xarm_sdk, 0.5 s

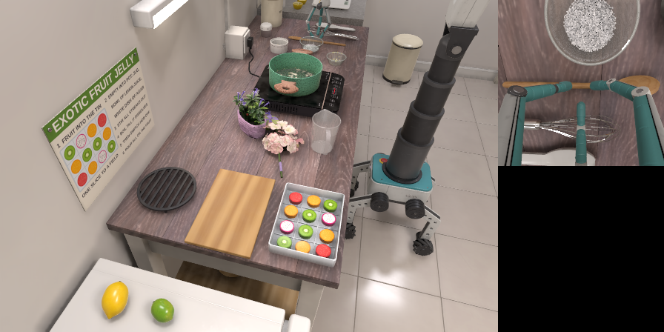R 550 -331 40, 0 0 -100, 85 -52 0, 34, tips 0 -23 200, 20 12 200, -20 12 199. Base. Camera 412 1464 808, 20 -69 -69, -96 -27 0
arm.set_servo_cartesian([549.5, -331.2, 40.4, -180.0, 0.0, 58.6])
arm.set_gripper_position(166)
arm.move_thumb(0.0, -23.5, 199.6)
arm.move_index(20.3, 11.8, 199.5)
arm.move_middle(-20.3, 11.9, 199.5)
base.move(0.0, 0.0, 0.0)

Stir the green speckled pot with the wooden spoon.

arm.set_servo_cartesian([551.1, -325.9, 11.8, -180.2, -0.1, 58.3])
arm.set_gripper_position(168)
arm.move_thumb(0.0, -23.8, 199.4)
arm.move_index(20.7, 11.9, 199.6)
arm.move_middle(-20.5, 12.2, 199.6)
base.move(0.0, 0.1, 0.0)
